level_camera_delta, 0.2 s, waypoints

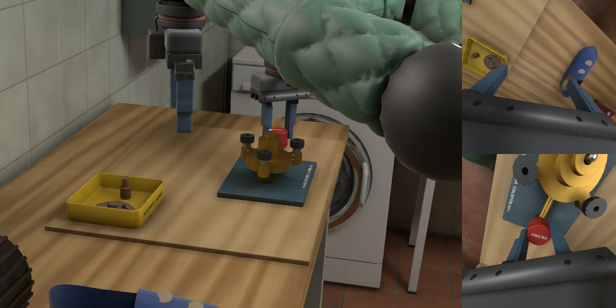R 111 468 1470, 0 100 0, -91 0 -42, 39. L -60 305 1046, 0 100 0, 14 0 -99, 110. Camera 553, 1 33 94, 100 -4 0

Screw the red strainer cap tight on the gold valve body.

R500499500500552500490 L500500500
